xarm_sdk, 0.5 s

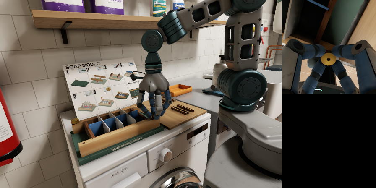R 396 115 80, 0 0 -100, -47 -88 0, 25, tips 0 -23 156, 22 0 157, 0 21 156, -22 0 157. Base. Camera 7 466 327, 76 -57 -30, -61 -79 -7
arm.set_servo_cartesian([396.3, 114.6, 79.8, -179.9, -0.2, -28.2])
arm.set_gripper_position(131)
arm.move_thumb(0.0, -22.7, 156.1)
arm.move_index(21.5, 0.0, 156.9)
arm.move_middle(0.0, 21.0, 156.1)
arm.move_ring(-22.4, 0.0, 156.7)
base.move(0.0, 0.0, 0.0)

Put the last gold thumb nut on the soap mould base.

arm.set_servo_cartesian([395.0, 115.5, 77.4, -180.1, -0.2, -28.2])
arm.set_gripper_position(177)
arm.move_thumb(0.0, -27.1, 156.1)
arm.move_index(26.8, 0.0, 156.2)
arm.move_middle(0.0, 26.2, 156.1)
arm.move_ring(-27.5, 0.0, 156.7)
